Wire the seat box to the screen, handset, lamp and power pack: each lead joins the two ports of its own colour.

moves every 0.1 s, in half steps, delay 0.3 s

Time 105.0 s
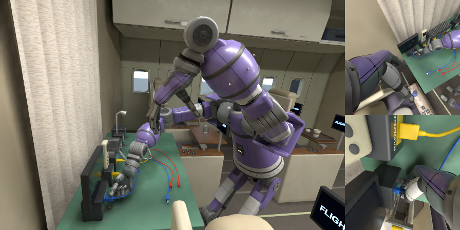C517 R445631396466508406505600507000t512539622i516560626m507545563r490543556e492580502 L503539369533593519594466504096t515512623i521394624m504394625r487393622e565532374

Rt501497500i500501499
Rt501494500i499504499m500500502r500499501
Rt502493501i499505498r500499505
Rt503494501m500499507r500499505
Rt502496502i500501500m500497506r500499505
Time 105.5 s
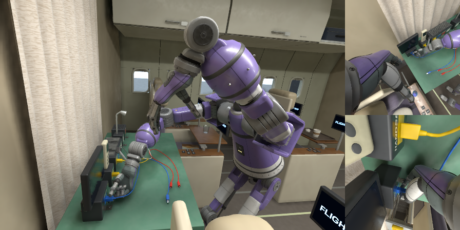C517 R445630396466507406504600506005t512535622i515565626m507545563r490543556e492580502 L503539369533593519594466504096t515512623i521394624m504394625r487393622e565532374

Ri500499501m500499507r500499505
Rt501498501m500500505r500499504
Rt501499500r500499503
R501500501t501499500
R509500508m499500501
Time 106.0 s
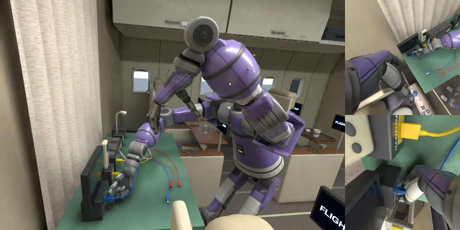C517 R445630396466507406504600506012t514528624i515568626m507543571r490541564e492580502 L503539369533593519594466504096t515512623i521394624m504394625r487393622e565532374

R519496518503498500500t500499500
R534488531511488502500t500499500
R545480539523476505500e492458539
R553474540537462510500
R558472535546452515500
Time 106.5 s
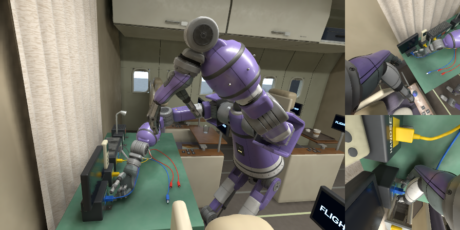C517 R448630399467509406504600508013t515527625i515567626m506543574r490540566e492579505 L503539369533593519594466504096t515512623i521394624m504394625r487393622e565532374

R559478525549448521500
R559484519548446525500
R559488513546444529500
R558492510544444535500
R558496508540446539500
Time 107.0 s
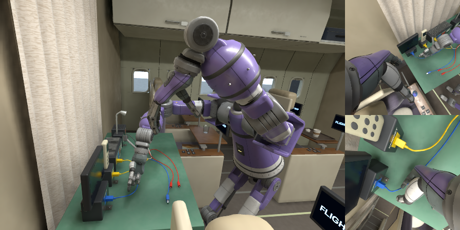C517 R464625408502544410478588542014t515526625i515567626m506543574r490540566e490565509 L503539369533593519594466504096t515512623i521394624m504394625r487393622e565532374

R560500509536446544500e507452466
R558500508532446545500
R561500507527446547500
R565502509522446550500
R567504510516448550500
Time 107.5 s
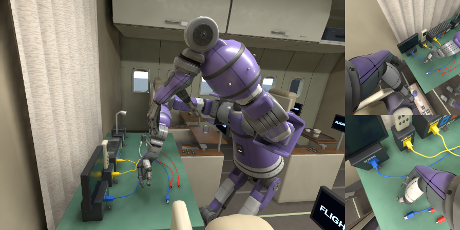C517 R480625412518575436429555545014t515526625i515567626m506543574r490540566e491553502 L503539369533593519594466504096t515512623i521394624m504394625r487393622e565532374

R567504510510452548500
R564504510505458542500
R556504508501466534500
R547504508501472528500e506492479
R533504506499482518500
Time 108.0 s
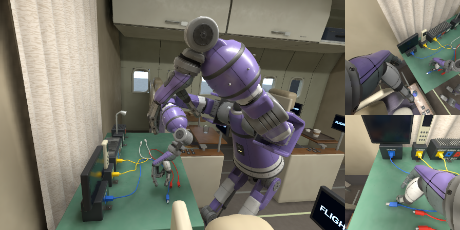C517 R495626415507588452402516514014t515526625i515567626m506543574r490540566e493548497 L503539369533593519594466504096t515512623i521394624m504394625r487393622e565532374

R523502505499488510500
R510500501499496504500
hold
R500502500500500500500
R500500500
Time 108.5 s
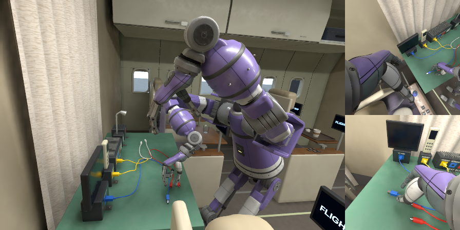C517 R504627416500588453400497495014t515526625i515567626m506543574r490540566e495547493 L503539369533593519594466504096t515512623i521394624m504394625r487393622e565532374

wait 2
R495506490
R488514481
R486528474
R486538474
R491540481
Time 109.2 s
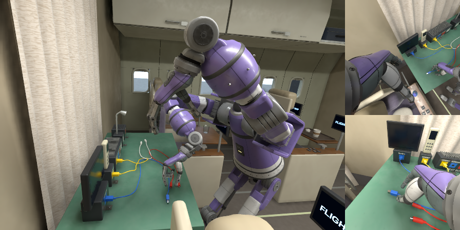C517 R504627416499588453400497495014t515526625i515567626m506543574r490540566e495547492 L503539369533593519594466504096t515512623i521394624m504394625r487393622e565532374

R494536492t500504500i500495500
R499526499t500506500i500493500
R500516500i501493500
R500508500t500505500i501493500
Rt500505500i501493500
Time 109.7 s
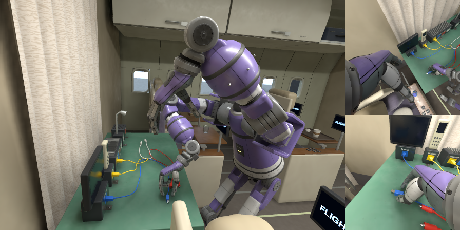C517 R501636410500588453400497495013t515527625i515566626m506543574r490540566e495554487 L503539369533593519594466504096t515512623i521394624m504394625r487393622e565532374

Rt500505500i501493500
Rt501505498i501493497
Rt501512495i502486494m501500498r500500498
Rt502520492i503480490m501500497r500500497
Rt502521492m500500497r500500497
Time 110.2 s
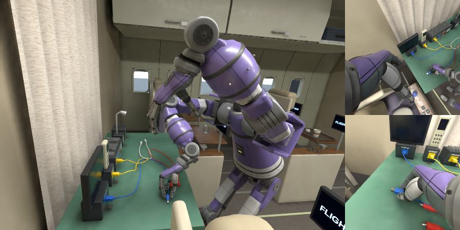C517 R501638410499588453400497495002t515533625i516558627m506543574r490540566e494556487 L503539369533593519594466504096t515512623i521394624m504394625r487393622e565532374

Rm500500497r500500497
Rm500500497r500500497
Rm500500497r500500497
Rm500500497r500500497
hold
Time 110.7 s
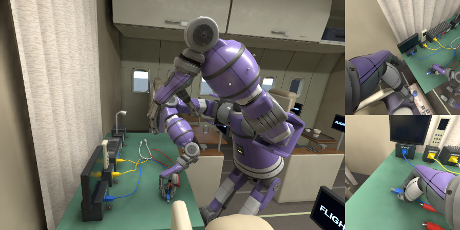C517 R501638410499588453400497495001t515534624i516556625m506543570r490540562e494556487 L503539369533593519594466504096t515512623i521394624m504394625r487393622e565532374

R500498500m500500497r500501497
R500488500
R500476503500502500500t503520493m500500497
R495456517501504496500m500501498r500501499e499460521
R489442533502510489500e499444543
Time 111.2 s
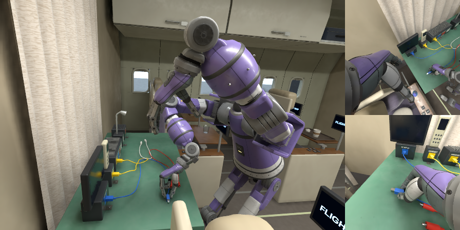C517 R501638410499588453400497495001t515534624i516556625m506544566r490540558e494556487 L503539369533593519594466504096t515512623i521394624m504394625r487393622e565532374

R480438555499520477500
R473444573497528468500m500501499r499501499
R469448583496534461500
R469452586494536456500
R469460583490538455500e511486624
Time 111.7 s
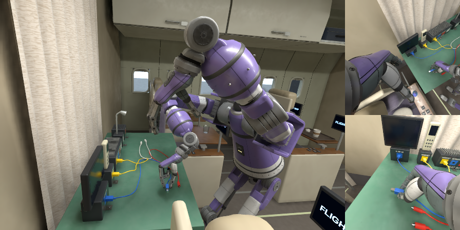C517 R499627417503588453400505503001t515534624i516556625m507544563r490542556e494546496 L503539369533593519594466504096t515512623i521394624m504394625r487393622e565532374

R465464582487540455500e518498622
R459474579484540455500e523514619
R456484577480540457500e529528614
R449494576476540459500e534536608
R445502572474540460500
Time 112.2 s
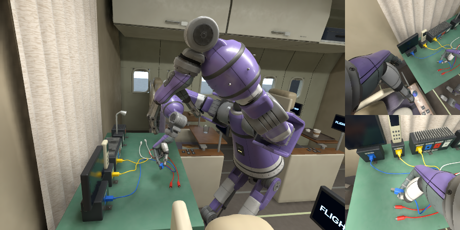C517 R490614440519578441418545534002t515534624i516556625m507545563r489543555e496543533 L503539369533593519594466504096t515512623i521394624m504394625r487393622e565532374

R442512566472540463500
R439522560467540464500
R436528561465540467500
R434530559465540470500
R434530559462540473500
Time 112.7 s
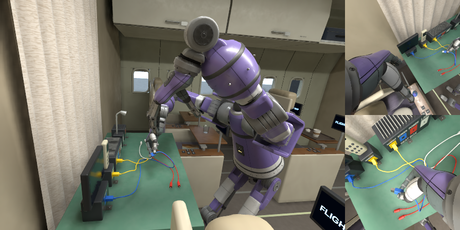C517 R477613457518554418455579542002t515534624i516556625m507545563r489543555e505554557 L503539369533593519594466504096t515512623i521394624m504394625r487393622e565532374

R434532556462538476500
R433534558461538480500
R433532552464534486500
R434534548470530488500
R442534536476522491500
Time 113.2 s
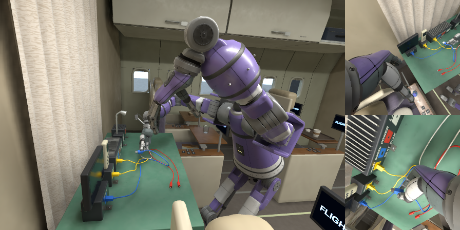C517 R461619470499525403487596525002t515534624i516556625m507545563r489543555e512563565 L503539369533593519594466504096t515512623i521394624m504394625r487393622e565532374

R454534520483514495500
R463532507491508498500
R474522498e479506478
R486514498
R493504499
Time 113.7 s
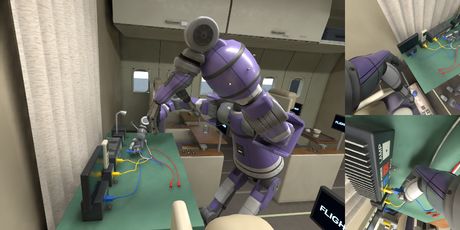C517 R444627481477502403500600502002t515534624i516556625m507545563r489543555e512570566 L503539369533593519594466504096t515512623i521394624m504394625r487393622e565532374

hold
hold
hold
hold
R497502500501498499500
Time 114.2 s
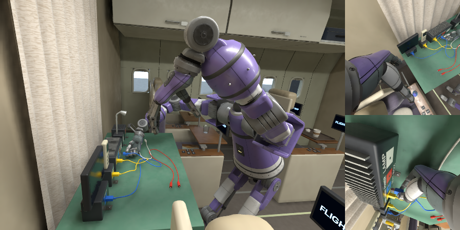C517 R440630481476501403500600501002t515534624i516556625m507545563r489543555e509571562 L503539369533593519594466504096t515512623i521394624m504394625r487393622e565532374

R496504499503494497500
R494504497504492496500
R494504497504492496500
R494504497504494496500
R494504497503494497500
R494502497
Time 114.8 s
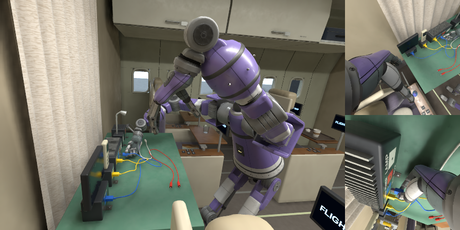C517 R440631480481504402503600503002t515534624i516556625m507545563r489543555e507571560 L503539369533593519594466504096t515512623i521394624m504394625r487393622e565532374

R494500500
R493500502
R494500500
R496500499503500500500
R496498502504500501500t504520493
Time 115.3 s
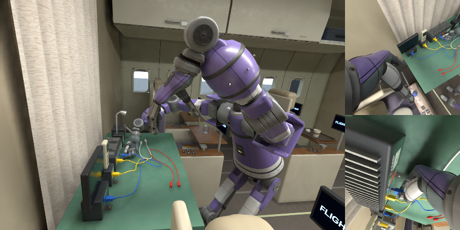C517 R438632480483505402504600505002t515534624i516556625m507545563r489543555e506571558 L503539369533593519594466504096t515512623i521394624m504394625r487393622e565532374

R497500503499500499500
R499502504491502498500
R500502500494508497500
R500500497503516500500
R501496493510520504500
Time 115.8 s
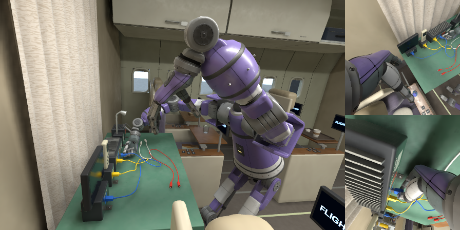C517 R437632480483505402504600504002t515534624i516556625m507545563r489543555e505571557 L503539369533593519594466504096t515512623i521394624m504394625r487393622e565532374

R501494493510520504500
R500498492497516500500
R495502493486510498500
R493500496491506498500
R493496499501502501500
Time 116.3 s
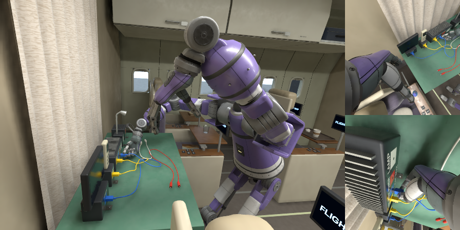C517 R437631479469507405504600506002t515534624i516556625m507545563r489543555e507569560 L503539369533593519594466504096t515512623i521394624m504394625r487393622e565532374

R493496499504502501500
hold
hold
hold
hold
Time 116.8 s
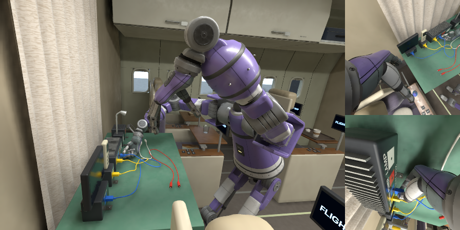C517 R437632479466505406505600503001t514535624i516557625m507545563r489543555e507570560 L503539369533593519594466504096t515512623i521394624m504394625r487393622e565532374

R493496496506500503500t506528488i506472487r500500501
R490494496509500502500t507531486i507469484
R488496495497500500500t507532485i507468483
R489500498486500498500t506531485
R486498498493500499500
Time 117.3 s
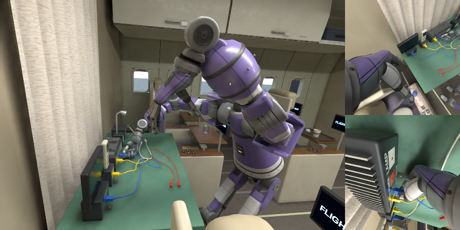C517 R436631478466507406504600506001t515535624i516557626m507545563r489543556e507569560 L503539369533593519594466504096t515512623i521394624m504394625r487393622e565532374

R484494496509500502500
R484492494506500503500
R483494495496502502500
R481494496496502502500
R480492495501502501500
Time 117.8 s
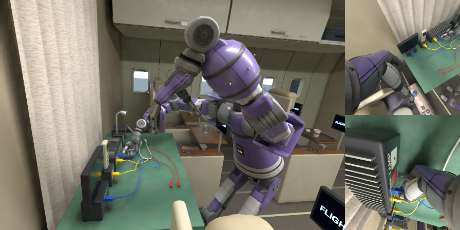C517 R436631478467507406505600506000t514536623i516557626m507545563r489543556e506570559 L503539369533593519594466504096t515512623i521394624m504394625r487393622e565532374

R479490494
R481492494497500503500t504530486i507466482
R480492495
R479490494497502503500
hold
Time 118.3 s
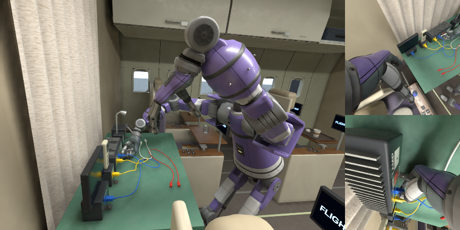C517 R434631478467507406506600505000t513537623i516558626m507545563r489543556e506569558 L503539369533593519594466504096t515512623i521394624m504394625r487393622e565532374

hold
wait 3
R488494495
R494496497
R499498499
R503500500
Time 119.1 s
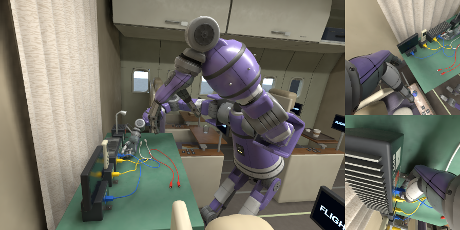C517 R434631478467506406506600504000t511538623i516559626m507545563r489543556e505570558 L503539369533593519594466504096t515512623i521394624m504394625r487393622e565532374

R503500500
Rt504523491i505473488
R499500499t501508497i502490497
Rt499500500i500501500
Rt499499500i499501500
Rt500499500i499502500
Rt500498499
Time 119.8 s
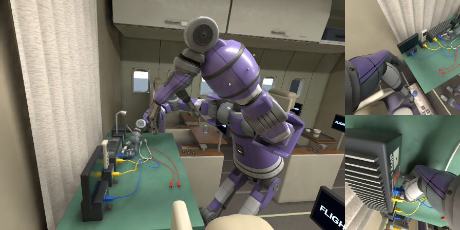C517 R435631478466505406505600504000t513536623i516558626m507545563r489543556e506570559 L503539369533593519594466504096t515512623i521394624m504394625r487393622e565532374

R500500500t501494500i500506499m500500502r500499501
Rt502491500i500508498m500501504r500499505
Rt502494501i500505499m500499505
Rm500498507r501499506
Rt501500501m500498506r501499505
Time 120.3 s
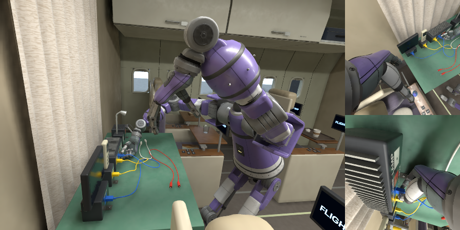C517 R434631478466505406505600504011t513530623i515565625m507546565r489542558e506570559 L503539369533593519594466504096t515512623i521394624m504394625r487393622e565532374

Ri500499500m500501503
Rm500500502r500499502
R501500501m500500502
R509498508r500500501
R519496518503498500500m499500502
R538488532513496498500
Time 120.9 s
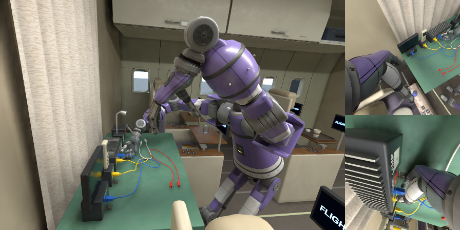C517 R434631478466505406505600504013t515527624i515567625m507544572r490540565e506570559 L503539369533593519594466504096t515512623i521394624m504394625r487393622e565532374

R557474542522492496500e534460543
R570456540538488494500e543460545
R573446532552484494500e538472538
R570436527564482496500
R564430519568482497500
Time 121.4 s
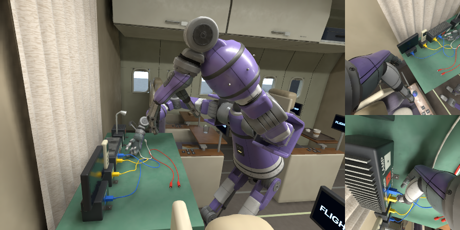C517 R442629484469513406506599512013t515527624i515567625m506544574r490540566e511566565 L503539369533593519594466504096t515512623i521394624m504394625r487393622e565532374

R563424512571482500500
R563420506571480503500
R564422502567480504500
R562424500561482505500
R557434501550486505500
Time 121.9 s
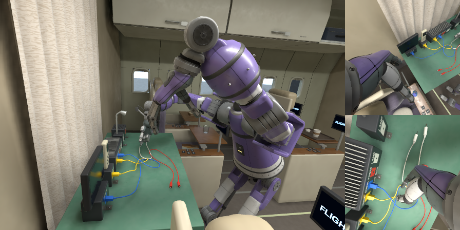C517 R460615491483561422503579561013t515527624i515567625m506544574r490540566e516558569 L503539369533593519594466504096t515512623i521394624m504394625r487393622e565532374

R548444501540488504500
R535460500527492503500
R524472500517494502500
R513488501
hold
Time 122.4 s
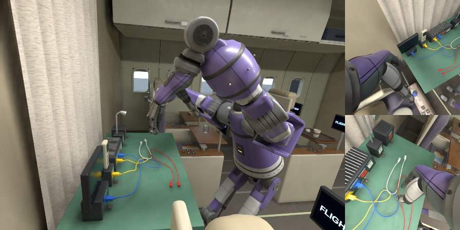C517 R475598493487590458489541590013t515527624i515567625m506544574r490540566e510546560 L503539369533593519594466504096t515512623i521394624m504394625r487393622e565532374

R500500500501500499500
hold
hold
B500499498
B501495492
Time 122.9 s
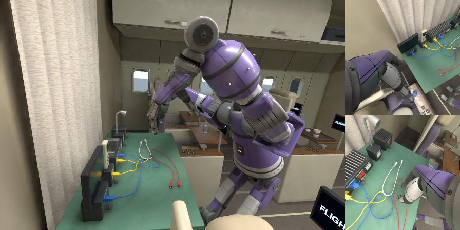C517 R478594494487593465487534593013t515527624i515567625m506544574r490540566e509543557 L503539369533593519594466504096t515512623i521394624m504394625r487393622e565532374

B502489483
B502483473
B502478464
B502473457
B503469451
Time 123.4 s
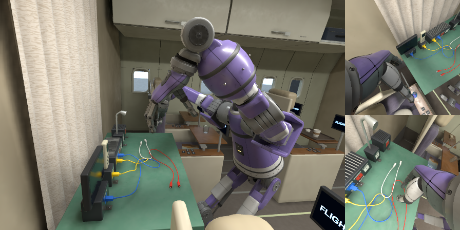C517 R477594500486593465490534594013t515527624i515567625m506544574r490540566e510543564 L498539374533593518594466501096t515512623i521394624m504394625r487393622e558532379

B503465446
B503463441
B503462439
B503462439
B503463442
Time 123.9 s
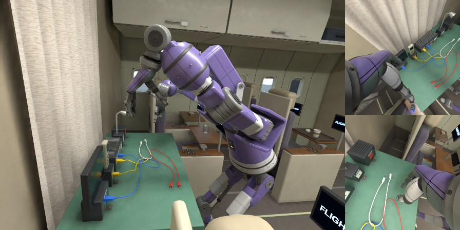C517 R475594530481593467504534594013t515527624i515567625m506544574r490540566e516543587 L477539403536593513593466488096t515512623i521394624m504394625r487393622e539532397

B503466446
B502470451
B502473457
B502477464
B502483472
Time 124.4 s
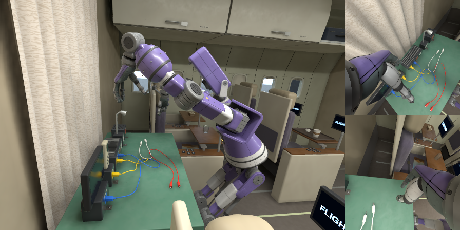C517 R480595574475593472523534591013t515527624i515567625m506544574r490540566e532543621 L455539450538593505588466468096t515512623i521394624m504394625r487393622e514532430

B501489482
B501495492
hold
hold
hold
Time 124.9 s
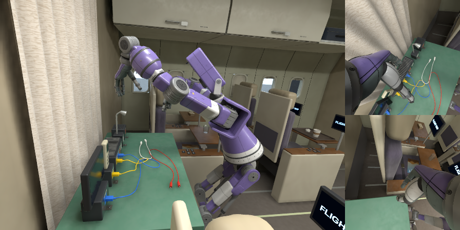C517 R487595598472593475534534588013t515527624i515567625m506544574r490540566e545543638 L447539477538593500584466458096t515512623i521394624m504394625r487393622e503532451

hold
hold
hold
Li498500500m500512501r500507501
Li496500500m500543488r500533498
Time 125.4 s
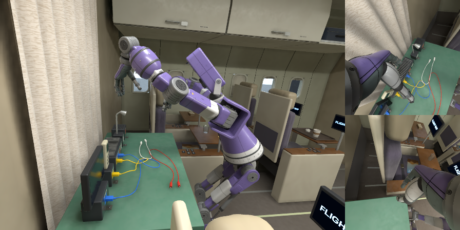C517 R487594598471593475534534588013t515527624i515567625m506544574r490540566e545543638 L447539477538593500584466458096t515512623i521394624m504394625r487393622e503532451

Li495500500m501558464r502561474
Lm502543455r502554453
Li498500500m502519466r504529451
Lr502507474
Lm500502493
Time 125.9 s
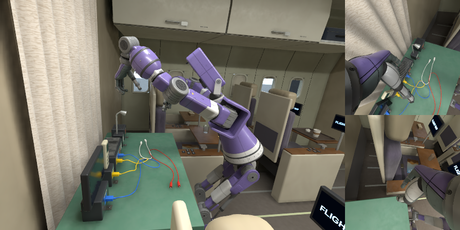C517 R487594598471593475534534588013t515527624i515567625m506544574r490540566e545543638 L447539477538593500584466458076t515512623i517395624m505447602r486445608e503532451

Lm500500495r500500495
L500504503t500495501i500505501m500500497
L503514508500496503500t500490502i500510502e499514477
L505532521499492504500t500488501i500512501e507526457
L510556536500486506500t500489499i500513495e505540445
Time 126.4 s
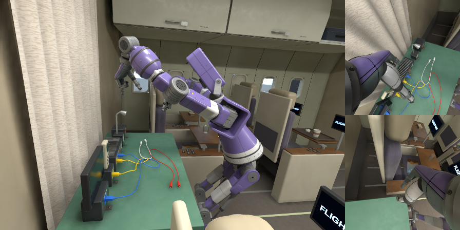C517 R487594598471593475534534588013t515527624i515567625m506544574r490540566e545543638 L447539477538593500584466458071t515512623i515395624m506456575r490460568e503532451

L516580553500480508500t500490494i500511491e502554442
L520594564500476511500t500489488i500511484e502562448
L521606571498474511500t501489484i501511487e501558463
L523606573498474511500t501490488i501510492e496554480
L523606573498474511500t501488493i501510498e491550492
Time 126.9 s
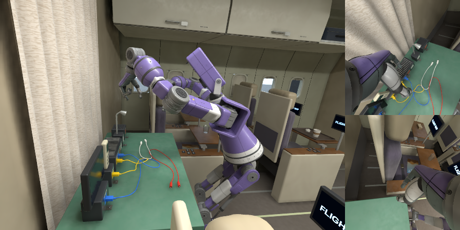C517 R487594598472593475534534588013t515527624i515567625m506544574r490540566e545543638 L450555488531595504591472470040t516492619i516418616m506456574r490460566e504543438

L523602573499472513500t501490497i501506499
L521606571498472511500t501491499i501505500
L521606574496474510500t499501499i500502499
L521606577495474512500t500495498i502510496m500500498r500500498
L521608577495472512500t500503500i500502500m500500499r500499500
